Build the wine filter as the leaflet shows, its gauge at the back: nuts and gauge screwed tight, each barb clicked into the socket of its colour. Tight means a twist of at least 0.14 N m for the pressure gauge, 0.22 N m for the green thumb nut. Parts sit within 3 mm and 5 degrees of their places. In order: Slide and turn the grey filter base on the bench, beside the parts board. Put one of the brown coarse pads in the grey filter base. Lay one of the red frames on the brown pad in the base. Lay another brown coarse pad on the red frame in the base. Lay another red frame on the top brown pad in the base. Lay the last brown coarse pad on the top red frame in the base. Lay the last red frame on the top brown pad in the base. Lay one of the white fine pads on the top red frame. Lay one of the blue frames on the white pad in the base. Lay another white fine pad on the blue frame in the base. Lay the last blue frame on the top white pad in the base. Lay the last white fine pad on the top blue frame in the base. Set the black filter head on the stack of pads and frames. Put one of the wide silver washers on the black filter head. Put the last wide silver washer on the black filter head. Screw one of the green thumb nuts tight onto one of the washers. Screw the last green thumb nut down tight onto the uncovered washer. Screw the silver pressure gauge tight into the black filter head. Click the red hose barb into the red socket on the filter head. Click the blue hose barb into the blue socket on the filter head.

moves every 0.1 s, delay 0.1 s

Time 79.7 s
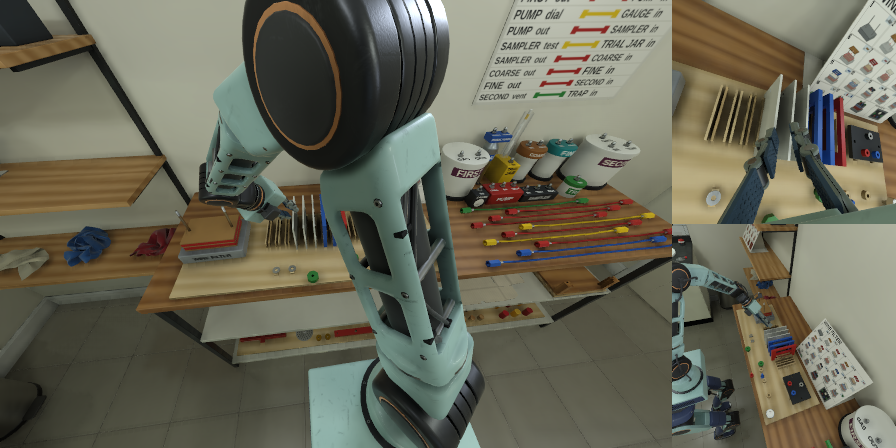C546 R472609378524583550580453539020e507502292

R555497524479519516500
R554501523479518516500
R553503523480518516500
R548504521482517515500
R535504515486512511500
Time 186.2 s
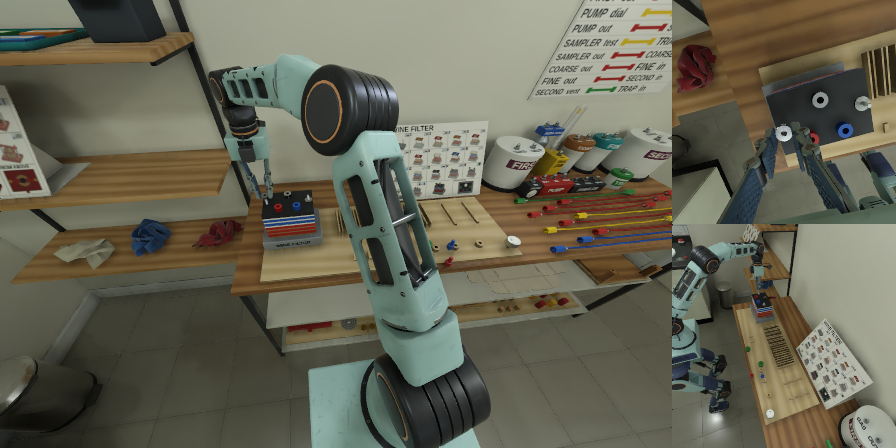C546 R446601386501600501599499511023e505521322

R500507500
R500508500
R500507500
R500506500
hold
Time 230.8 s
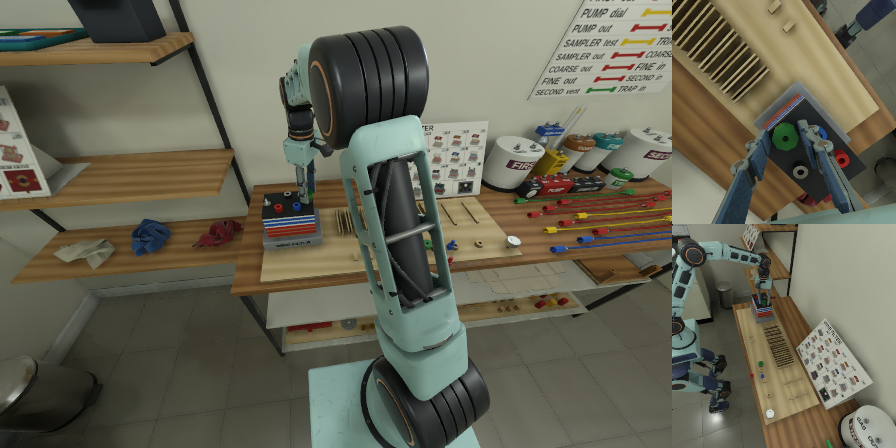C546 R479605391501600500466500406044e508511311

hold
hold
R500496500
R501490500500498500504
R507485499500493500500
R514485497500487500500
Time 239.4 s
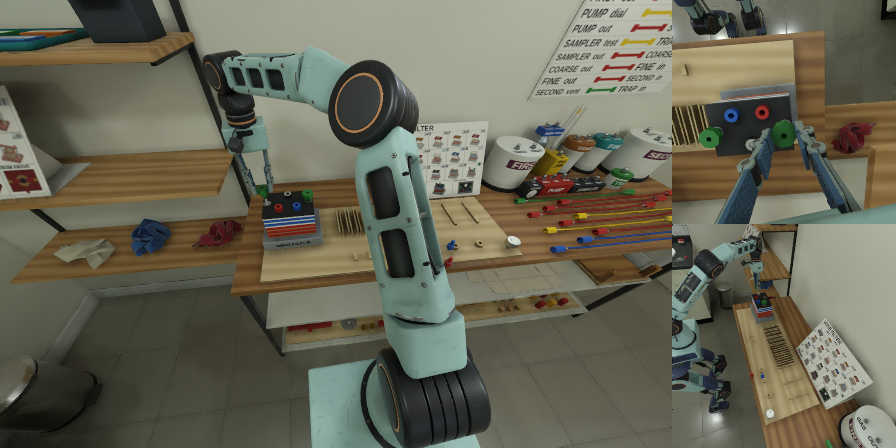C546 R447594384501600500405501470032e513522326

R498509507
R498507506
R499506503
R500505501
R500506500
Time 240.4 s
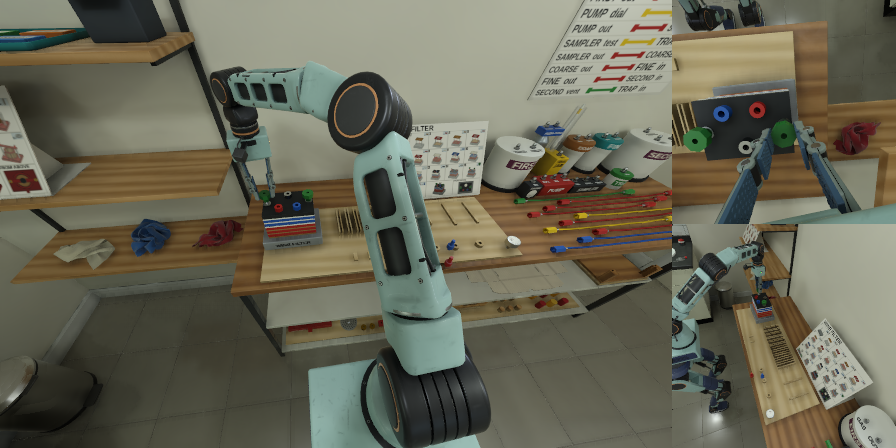C546 R446601386501600500404501470032e513525329

hold
hold
R500501500
R500503500
R501504500
R501503500500504500500
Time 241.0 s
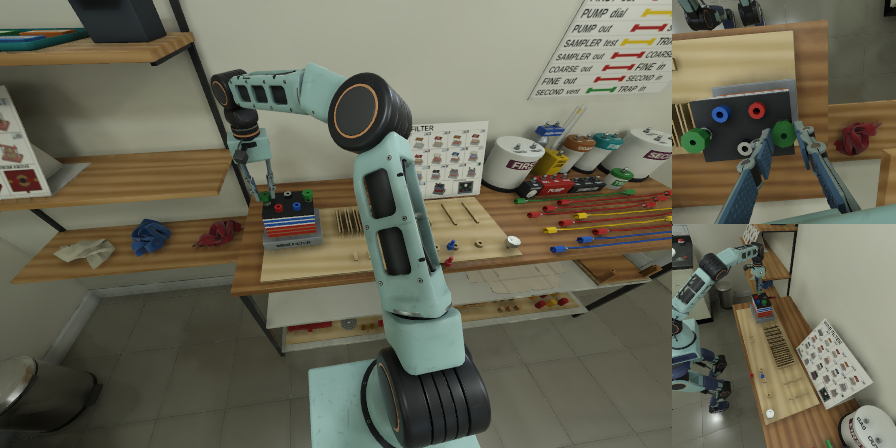C546 R446603386501600501405501470032e513526330

R501501500500522500500
R501501500500541500500
R501502500500550500500
R501502500500552500500
R501502500500552501500
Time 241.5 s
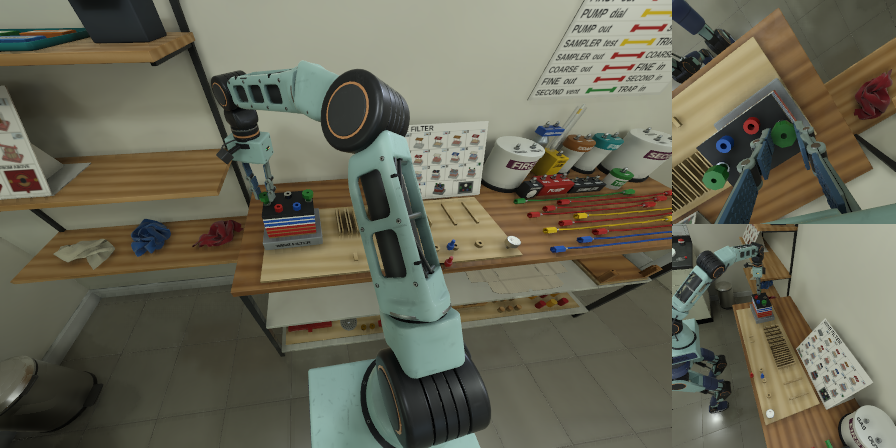C546 R446603387501600501408500540032e510523327

R501502500500552501500
R501502500500553501500
R500502500500553501500
R500502500500553501500
R500502501500553501500
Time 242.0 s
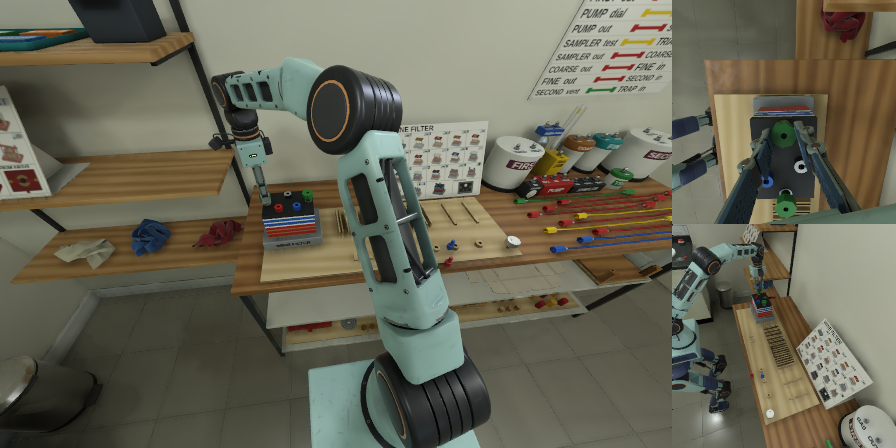C546 R446602386501600501482500598032e506521323

R500502501500552500500
R500502501500552500500
R500502501500552501500
R500502501500553501500
R500503501500552500500
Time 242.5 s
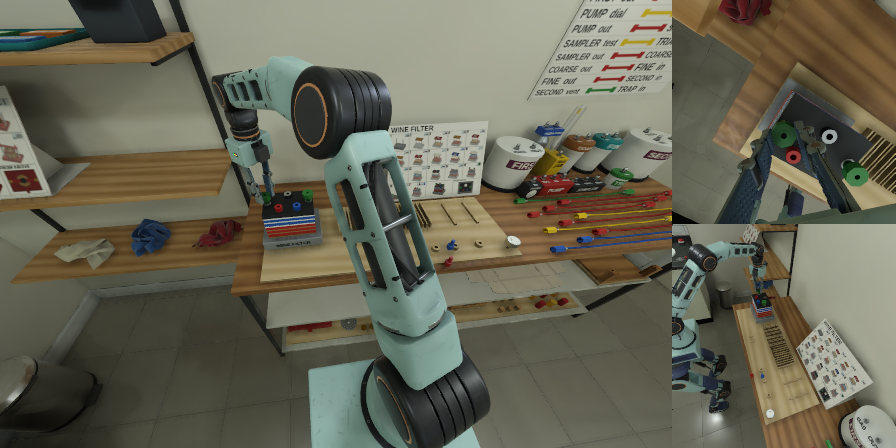C546 R446602386501600501572499570032e502520319

R500503501500552500500
R501503501500553501500
R501503502500552501500
R501503502500553500500
R501503502500553500500
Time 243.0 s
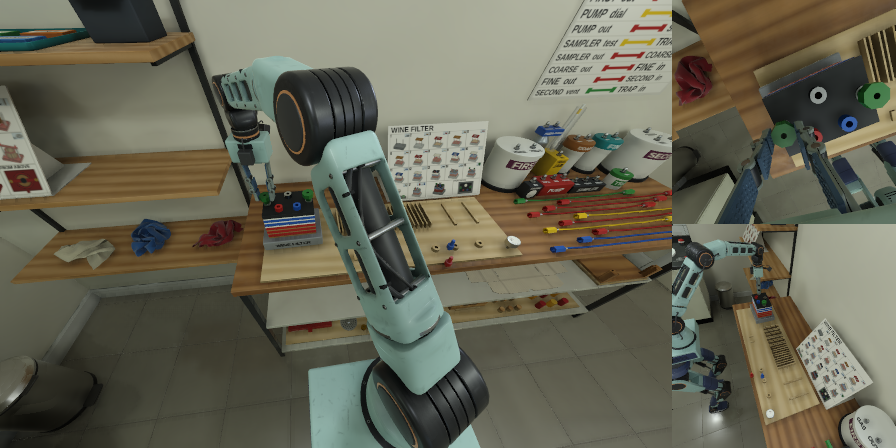C546 R446602386501600500598499479032e497519316

R501503502500552501500
R501503502500553500500
R501503501500552500500
R501503501500552500500
R502503501500553500500
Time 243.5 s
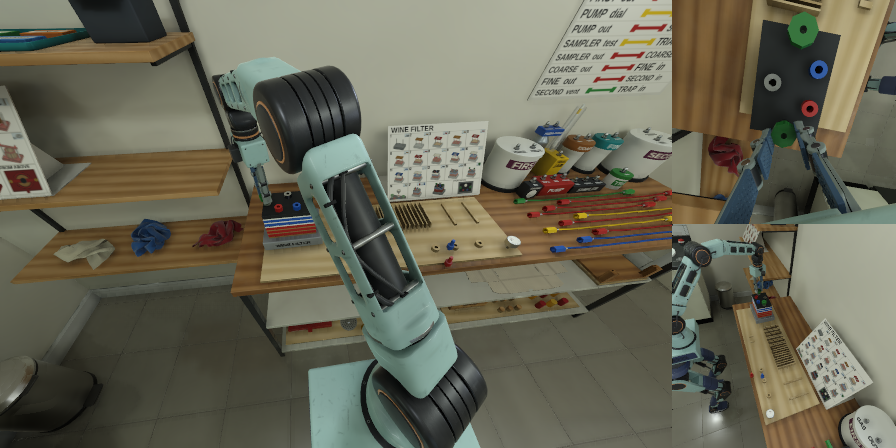C546 R446602386501600500537500407032e493519313

R502503501500553500500
R502504501500552500500e495501497
R502504501500549500500
R502503501500531500500
R502503501500511500500
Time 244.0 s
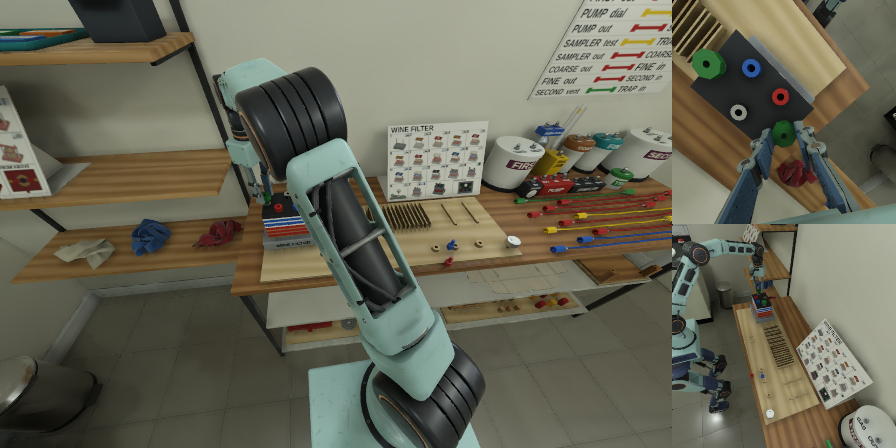C546 R446602387500600501455501411032e490520311

hold
hold
R502504501500500500514
R502504501500500500512
R501503501
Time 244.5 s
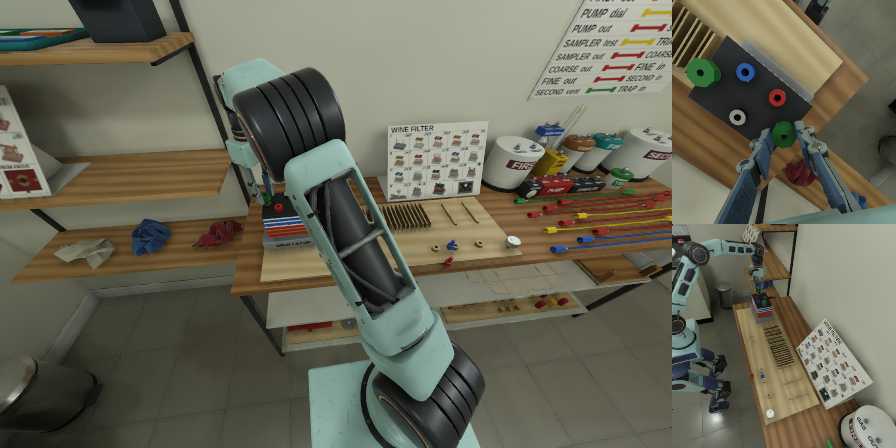C546 R447603387501600500453501412043e489520311

hold
R499499499500496500500
R500499500500478500500
R500500500500459500500
R500500500500450500500
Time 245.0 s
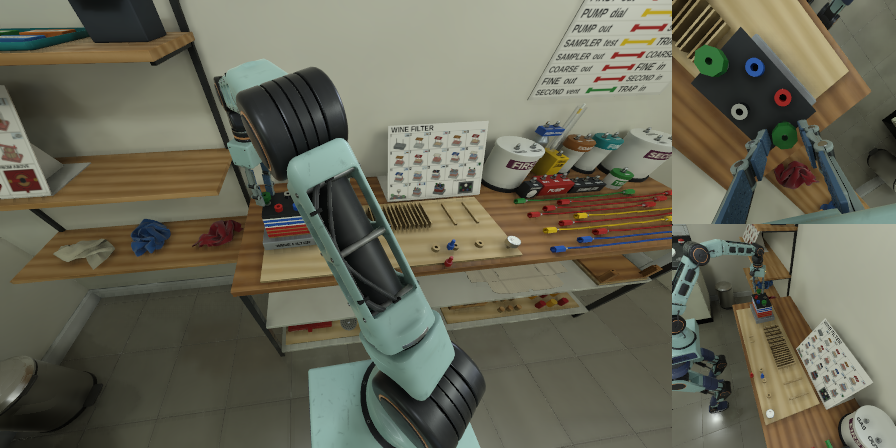C546 R447603386501600500484500401044e491520312

R500500500500449500500
R500500500500447500500
R500500500500448500500
R500500500500449500500
R500500500500448500500
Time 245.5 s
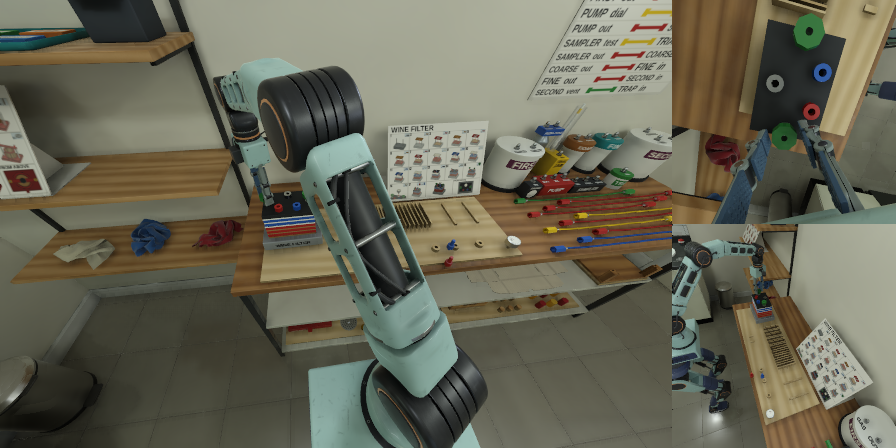C546 R446603386501600500573500432044e495519315

R500500500500448500500
R500500500500448500500
R500500500500448500500
R500500500500449500500
R500500500500448500500
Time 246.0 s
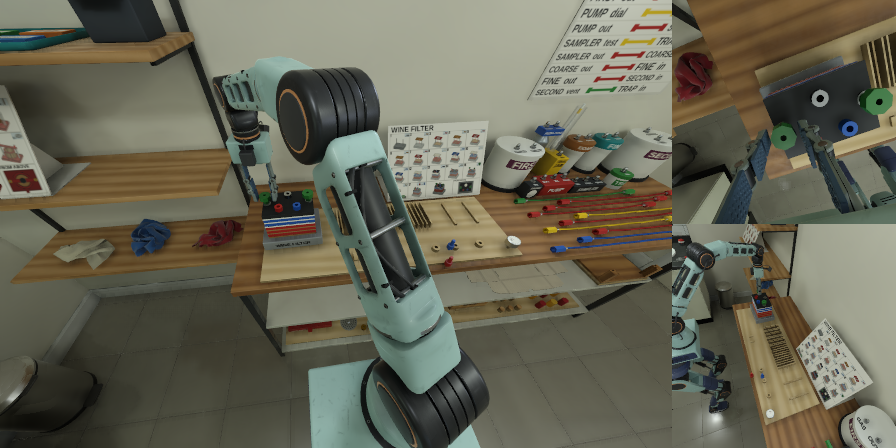C546 R446603387501600501597499523044e499519318

R500500500500448500500
R500500500500448500500
R500500500500449500500
R500500500500449500500
R500500500500448500500
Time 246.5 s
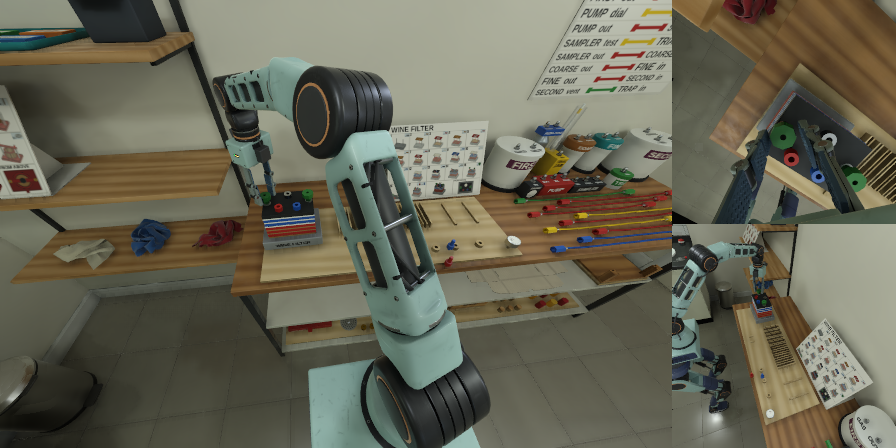C546 R446603386500600500535499594044e504520321

R500500500500448500500
R500500500500449500500
R500500500500449500500
R500500500500448500500
R500499500501448500500
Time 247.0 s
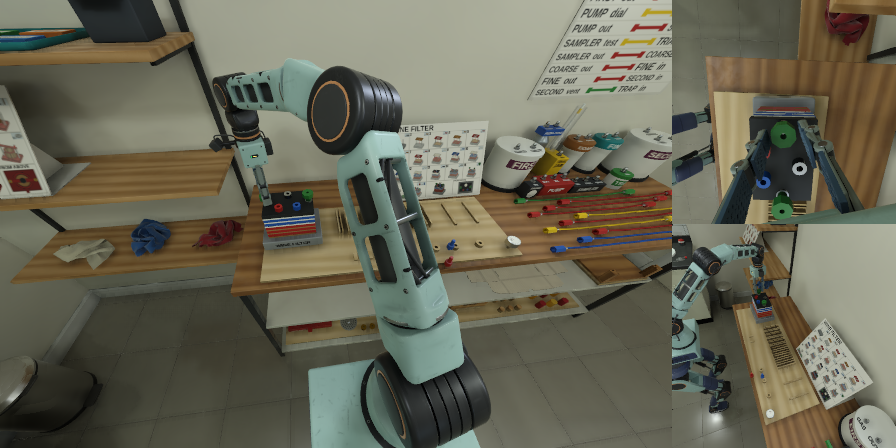C546 R446603386501600500442500581044e508522324

R500499500501448500500
R500500500500449500500
R500501500500449500500e510507510
R500500500500448500500
R501500500500452500500
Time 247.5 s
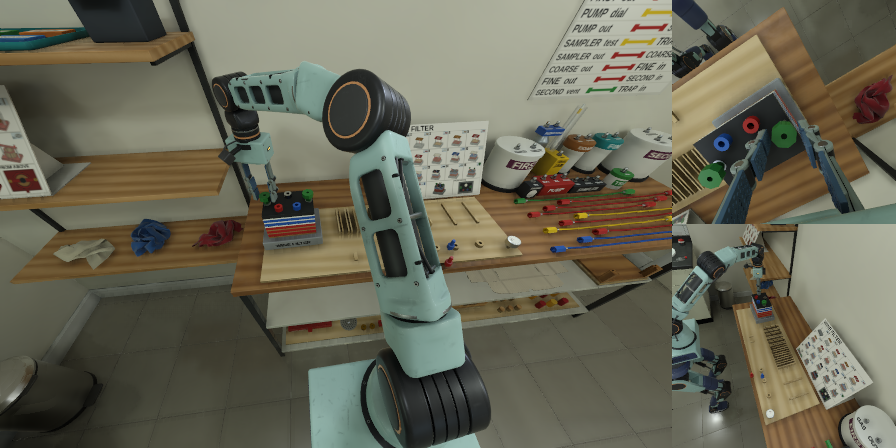C546 R446603386501600501400501497044e512525329

R500500500500469500500
hold
hold
R499500500500500500460
R500500500500500500460
R500500500500500500460
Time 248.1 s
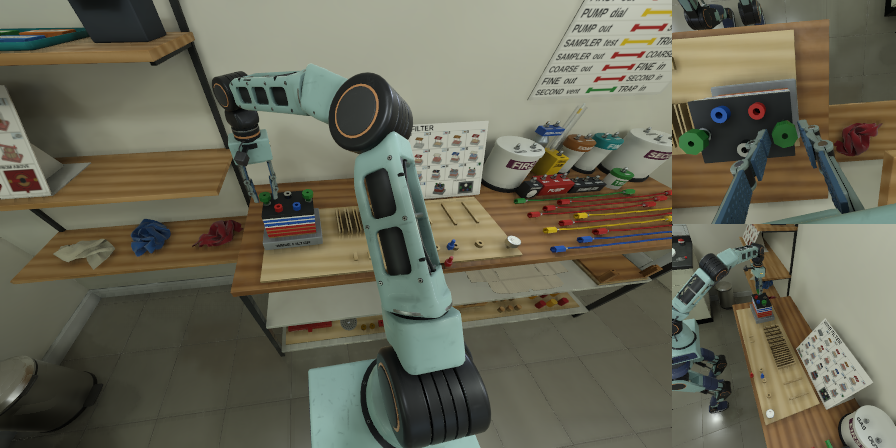C546 R447603387501600501405501470044e513526330

hold
hold
R500500500500500500461
hold
R501500500
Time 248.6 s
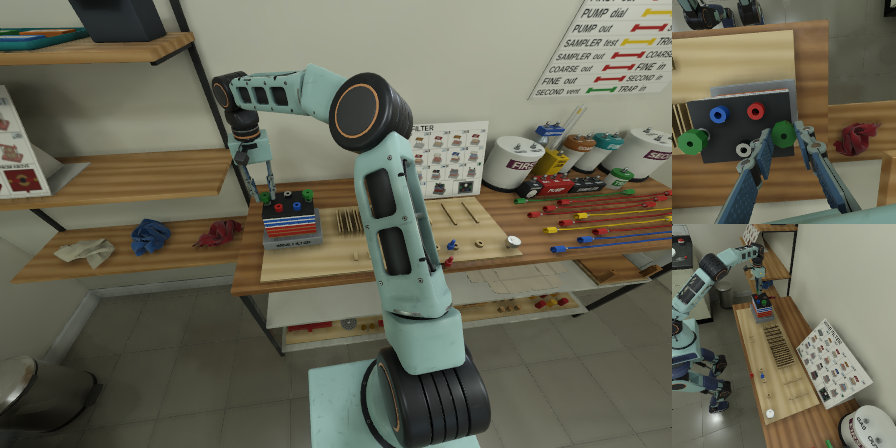C546 R446603387500600500405500470032e513526330

R501500500500504500500
R501501500500522500500
R501501500500542500500
R501501500500551500500
R501501500499552500500
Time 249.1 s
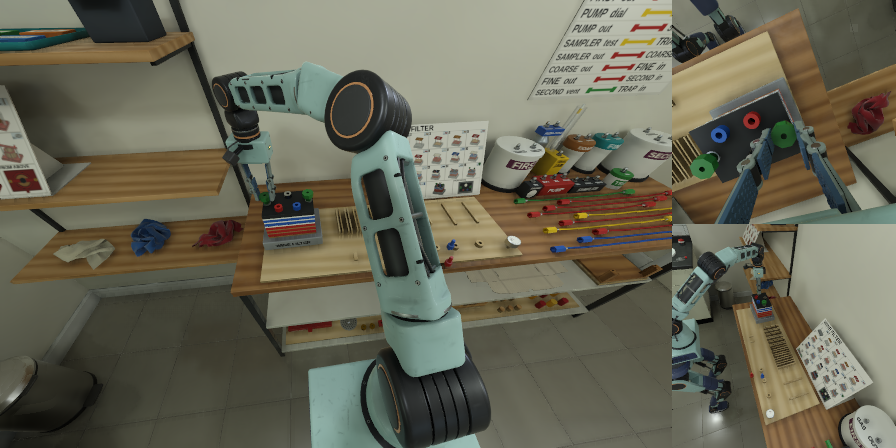C546 R446603387500600501402500521032e511524327

R501501500499552500500
R501501500500552500500
R500501500499552500500
R500501500499551500500
R500501500500552500500
